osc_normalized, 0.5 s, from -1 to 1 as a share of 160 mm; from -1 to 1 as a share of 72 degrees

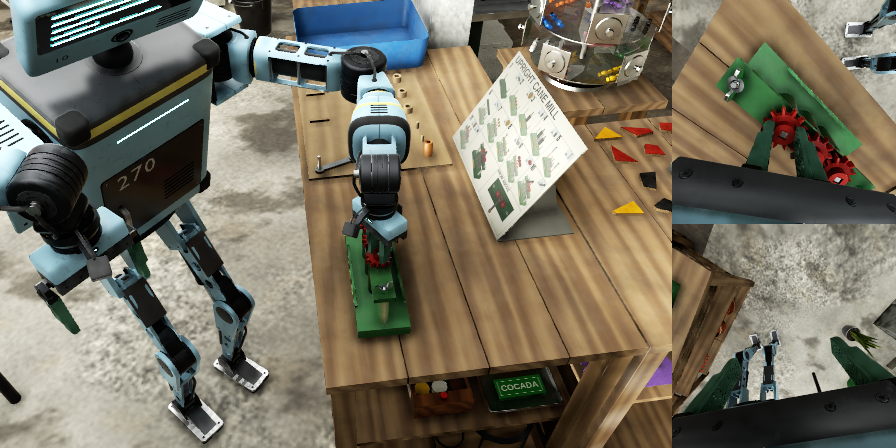R 407 -303 389, 0 0 -100, 0 -100 0, 110. L 551 162 155, 0 0 -100, -96 28 0, 25. Base. Camera 981 -477 1012, -46 54 -71, 79 61 -4

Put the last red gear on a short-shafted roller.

[0.000, 0.000, 0.000, 0.000, 0.000, 0.000, -1.00, 0.001, -0.005, 0.000, 0.005, 0.000, -0.001, 0.35, 0.000, 0.000, 0.000]
